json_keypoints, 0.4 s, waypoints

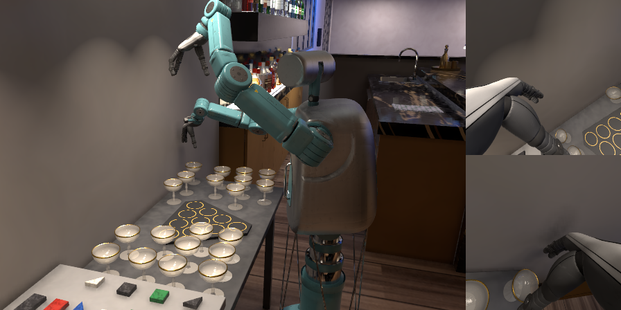R 675 -422 231, 0 0 -100, 71 -71 0, 96, tips 15 -12 123, 21 106 124, 4 106 125. L 514 47 633, -1 0 -100, -100 0 1, 96, tips 15 12 123, 21 -106 124, 4 -106 125. Base. Camera 89 1387 783, 19 -93 -31, -98 -20 1
{"right": {"points": [675.5, -421.6, 351.4, 634.2, -380.8, 231.5, 716.3, -462.8, 231.4], "thumb": [15.0, -12.0, 123.1], "index": [21.2, 105.7, 124.2], "middle": [4.0, 106.3, 125.3]}, "left": {"points": [514.1, 46.8, 753.0, 455.5, 46.6, 633.3, 571.5, 46.7, 632.7], "thumb": [15.2, 12.0, 123.1], "index": [21.2, -105.7, 124.2], "middle": [4.1, -106.2, 125.3]}, "base": [0.0, 0.0, 0.000]}

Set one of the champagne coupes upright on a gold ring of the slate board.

{"right": {"points": [674.2, -421.7, 352.5, 632.9, -381.0, 232.5, 715.0, -462.9, 232.6], "index": [21.2, 105.6, 124.3]}, "left": {"points": [511.8, 46.7, 754.0, 453.6, 46.4, 634.1, 569.6, 46.4, 633.9]}, "base": [42.2, 8.8, -0.085]}
